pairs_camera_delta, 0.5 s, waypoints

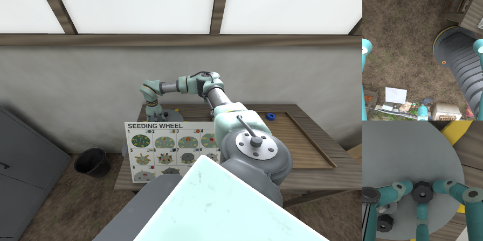R -154 13 760, 0 69 72, -97 -18 17, 34, tips 0 -25 146, 21 13 147, -22 12 147. L -483 108 221, 0 69 72, 64 -55 53, 142, tips 0 82 147, 71 -41 147, -71 -41 147. Base. Head -50 46. Camera 1445, 0 -69 -72

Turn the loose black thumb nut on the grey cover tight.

R: position x=+0 y=-4 z=-3 rotation rx=+0.1 ry=-49.7 rz=-51.7 grip=+1 thumb thumb_x=+0 thumb_y=-1 thumb_z=+0 index index_x=+0 index_y=+0 index_z=+0 middle middle_x=+0 middle_y=+0 middle_z=+0 | L: position x=+0 y=+0 z=+0 | base forward=+0 left=+0 turn_left=+0.0
